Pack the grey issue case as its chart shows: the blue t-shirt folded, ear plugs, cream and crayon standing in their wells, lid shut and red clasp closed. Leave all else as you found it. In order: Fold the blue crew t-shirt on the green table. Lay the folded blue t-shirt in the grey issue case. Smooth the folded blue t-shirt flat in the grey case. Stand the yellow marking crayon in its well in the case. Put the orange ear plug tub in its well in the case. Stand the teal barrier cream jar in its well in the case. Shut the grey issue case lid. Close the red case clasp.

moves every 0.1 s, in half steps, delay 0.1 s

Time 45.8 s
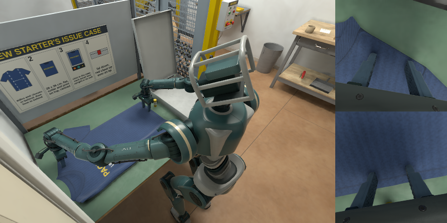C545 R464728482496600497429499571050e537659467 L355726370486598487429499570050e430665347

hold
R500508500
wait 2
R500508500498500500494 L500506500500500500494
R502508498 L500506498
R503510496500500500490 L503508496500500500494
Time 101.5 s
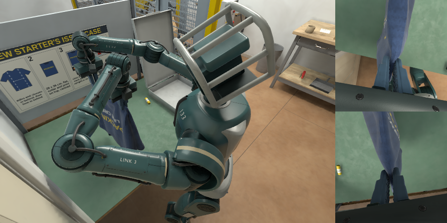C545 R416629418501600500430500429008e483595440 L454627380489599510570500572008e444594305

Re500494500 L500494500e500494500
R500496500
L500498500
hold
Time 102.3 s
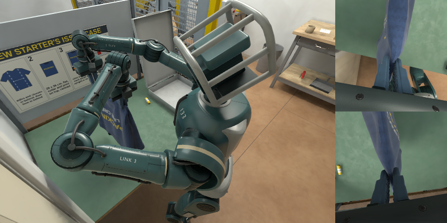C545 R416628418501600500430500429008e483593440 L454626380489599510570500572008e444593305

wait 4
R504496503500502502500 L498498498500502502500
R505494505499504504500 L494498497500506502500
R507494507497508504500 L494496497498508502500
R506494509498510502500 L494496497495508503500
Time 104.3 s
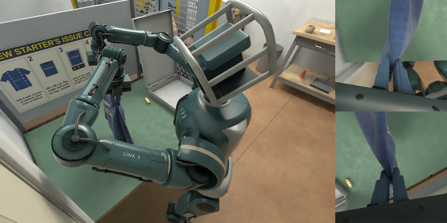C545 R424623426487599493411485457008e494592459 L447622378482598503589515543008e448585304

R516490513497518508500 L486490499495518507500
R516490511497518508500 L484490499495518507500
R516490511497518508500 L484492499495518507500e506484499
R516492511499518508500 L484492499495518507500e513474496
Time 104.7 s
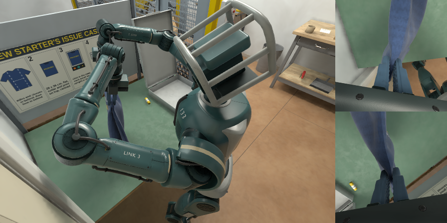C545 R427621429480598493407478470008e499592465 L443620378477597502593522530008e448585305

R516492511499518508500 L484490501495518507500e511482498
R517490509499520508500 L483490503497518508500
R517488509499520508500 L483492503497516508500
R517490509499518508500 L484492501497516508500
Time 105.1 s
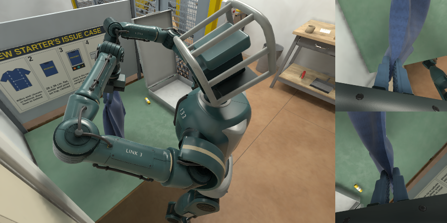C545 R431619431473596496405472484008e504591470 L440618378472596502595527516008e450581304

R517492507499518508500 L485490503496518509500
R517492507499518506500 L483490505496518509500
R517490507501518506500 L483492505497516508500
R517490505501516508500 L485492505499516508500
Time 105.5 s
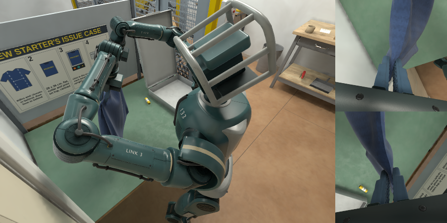C545 R435617433467594499406467497008e509591473 L436616379466594504594534503008e450581305

R515492505501516508500 L487492506499516508500
R515492505501516506500 L487492504499516508500
R514492502501516506500 L485492505499514508500
R514492502501516506500 L487492506499514506500
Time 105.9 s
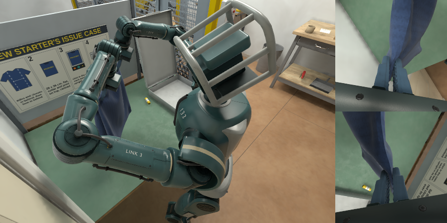C545 R438615434462592504408462509008e513590476 L433614380461592507592539491008e450581304

R514494502501514506500 L489494506499514506500
R512494502501512506500 L489494506499512506500
R512494502501512506500 L489494506499512506500
R512494502501512504500 L489494506501512506500
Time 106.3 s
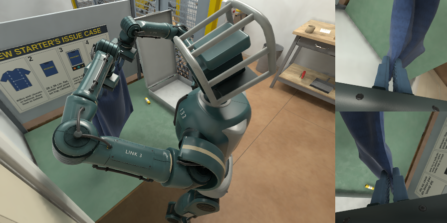C545 R441614434458590509412457518007e515589477 L430613381458590510588543482008e449582304

R510494502501512504500 L491494506501510506500
R508494499501510504500 L493496505499508504500
R506496501501508504500 L493496505499508504500
R506496501500506502500 L493496505499506504500
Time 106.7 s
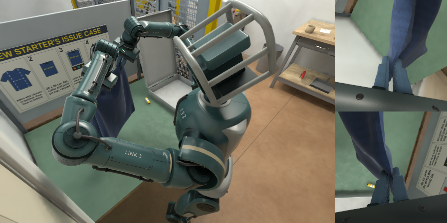C545 R443613434456589513415454525007e516588477 L428612383456589513585546475008e449582303

R504498499500504500500 L498498502500504502500
L500500500
R500500500
hold
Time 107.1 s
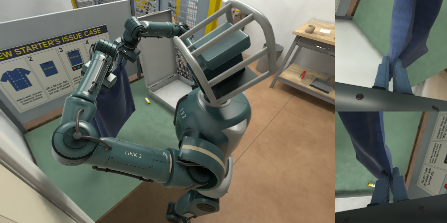C545 R444613434456589514416453527007e517587477 L427612383455588514584547473008e449582303

hold
hold
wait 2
B499497497
B498493493
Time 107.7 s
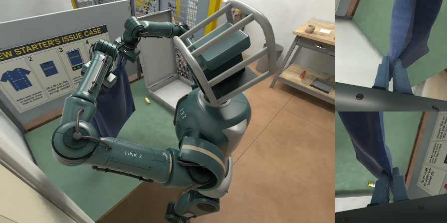C545 R444613434456589514416454527007e517587477 L427612383455588514584547473008e449582303

B497489489
R502500502500500502500 B495485485
B494481482
B493478479
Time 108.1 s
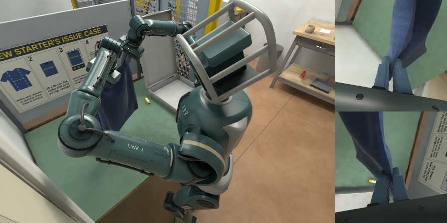C545 R449613441456588516417453529007e523587482 L431612391456588516583547470008e450582310

B492475475
B491472472
B490470470
B489468468
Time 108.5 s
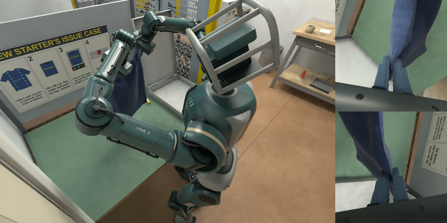C545 R462613458457588519419453535007e540587493 L440612409457588519581547464008e454582327

B488466466
B488464465
B488464464
B488463463
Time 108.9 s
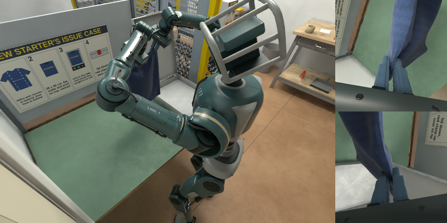C545 R483613479459588523423453543007e564587505 L456612432459588523577547456008e461582349

B487463463
B487463464
B488464464
B489466465
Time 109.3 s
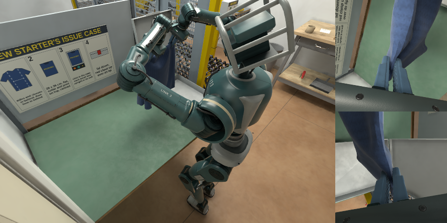C545 R508613499462588528429453552007e591587516 L476612456462588528571547448008e471582373

B489468467
B490469470
B491471472
B491474474
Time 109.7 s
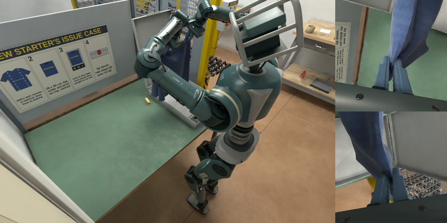C545 R532613515465588532434453559007e616587523 L496612475465588531565547441008e483582393

B492477477
R500498498 B494481481
B495484484
B496488488
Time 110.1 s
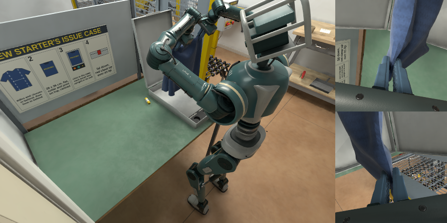C545 R550613524467588534439453564007e635587526 L511612487467588534561547436008e492582406

B498492492
B499496496
hold
hold
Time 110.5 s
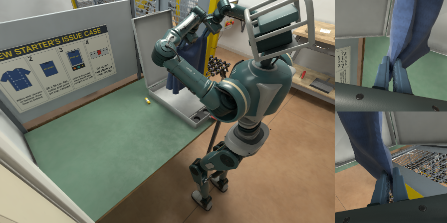C545 R557613527468588535441453565007e642587527 L517612491468588535559547434008e496582411

hold
hold
hold
hold
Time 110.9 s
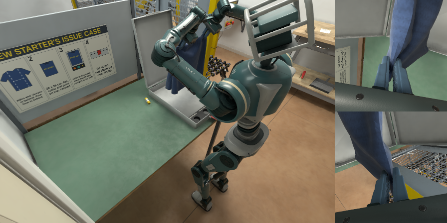C545 R557613527469588535441453565007e642587527 L517612491468588535559547434008e495582411

hold
hold
hold
hold
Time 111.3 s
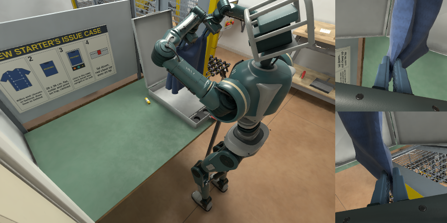C545 R557613527469588535441453565007e642587527 L517612491468588535559547434008e496582411

hold
hold
hold
hold
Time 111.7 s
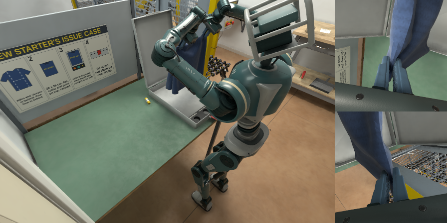C545 R557613527469588535441453565007e642587527 L517612491468588535559547434008e496582411

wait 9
R497502504 L497500504
R493502507 L495502507
R488504510500502502500 L490504510
R488504512 L487504514502500500500
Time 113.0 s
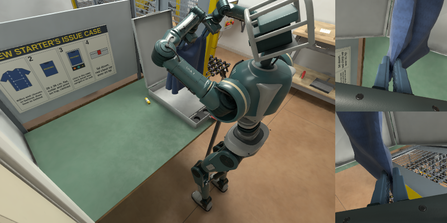C545 R556613528468588535441453565007e641587527 L516612492468588535559547434008e496582412

R487504514502500502500 L487502516502500502500
R485504518 L485502516502500502500
R482504519502500500500 L483504517502500502500
R480506521504500503500 L480506519504500503500
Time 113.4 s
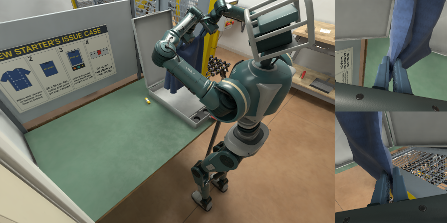C545 R553614532468588536441452565007e639588528 L513613496467588536559548435008e496583413

R480506521 L480506521
R480504523 L480506523502500502500
R477506524502500502500 L479506525
R477508524504498503500 L479508525504500503500
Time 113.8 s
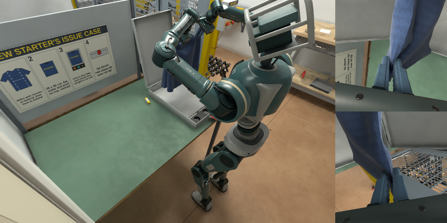C545 R548615537466587537442450564007e637589528 L508614501466587537558550436008e496585415

R477506524 L477506524
R477506524502500502500 L478506522504498503500
R475506524504500503500 L477506524
R477506526504500503500 L477506524502500502500
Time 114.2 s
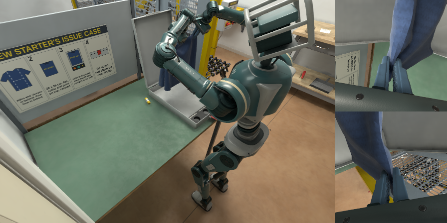C545 R543617542465585538442448563007e633591528 L503616506465585539558552437008e496587417

R477506524 L477506524502500502500e506500509
R477506524502500502500 L477508524504500503500
R477506524503500505500 L480506523504500503500
R478506522 L480506523502500502500
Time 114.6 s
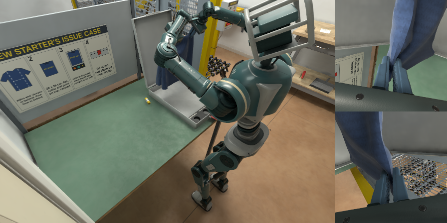C545 R537618548463584540443446562007e629592528 L498617512463584540557554438008e497588420

R480506521502500502500 L480504521502500502500
R480506521 L482504519504500503500
R482504519504498503500 L485504518
R485504518 L485506518502500502500
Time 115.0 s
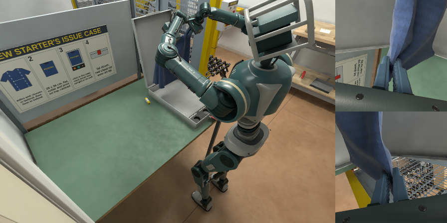C545 R533620553462583541443444561007e626593528 L494619516462583541557556439008e498590423

R487504516 L487504516
R487504514 L487502514502500502500
R490502510502500502500 L490502510
R493502507 L493502507
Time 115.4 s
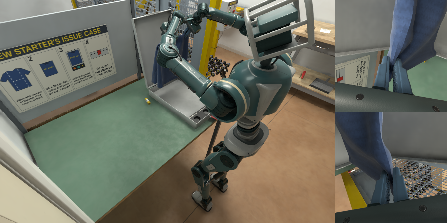C545 R530621556461582541443443560007e623594528 L491620520461582542556557440008e500591425

R497500506
hold
L500500500
hold
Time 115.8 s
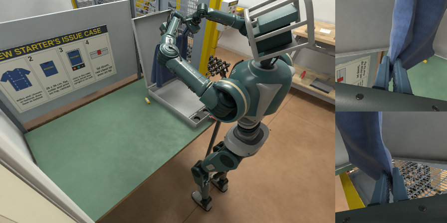C545 R529621557460582542444443560007e622595528 L490620520461582542556557440008e500592426

hold
hold
L500498500
hold
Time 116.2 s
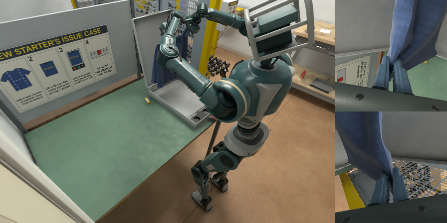C545 R529621557460582542444443560007e622595528 L490620520461582542556557440008e500592426

R500500500 L500500500
R500510500e500504498 L500510500e500506498
R500526500e500522498 L500526500e500524498
R500540500e500538500 L500540500e500538500
R500548500e500544500 L500548500e498544500
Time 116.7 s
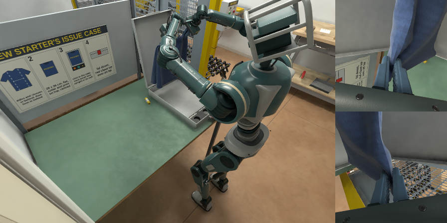C545 R529624557461582542444443560007e622597527 L490623520461582542556557440008e500594426

R500548500e500544500 L500548500e498544500
R500538500e498540500 L500540500e500542500
R500524500e498530498 L500524500e502530500
Re500512498
